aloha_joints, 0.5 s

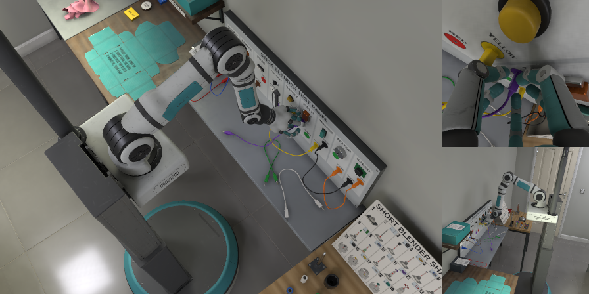R joints 7 62 111 23 -42 76, 637 -138 207, 66 -35 -67, -35 -93 14, 37, tips 0 -28 146, 15 -5 142, 15 21 146, -14 22 145, -24 -11 145. Torso joints 956. Base. Camera -69 -649 1692, 25 38 -89, 75 -66 -7
[0.124, 1.087, 1.944, 0.402, -0.739, 1.330, 0.23, 0.000, -0.028, 0.146, 0.015, -0.005, 0.142, 0.015, 0.021, 0.146, -0.014, 0.022, 0.145, -0.024, -0.011, 0.145, 0.956, 0.000, 0.000, 0.000]

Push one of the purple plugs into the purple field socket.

[0.122, 1.080, 1.945, 0.405, -0.737, 1.328, 0.28, 0.000, -0.030, 0.146, 0.046, -0.014, 0.149, 0.017, 0.024, 0.147, -0.018, 0.024, 0.147, -0.029, -0.010, 0.147, 0.956, 0.000, 0.000, 0.000]
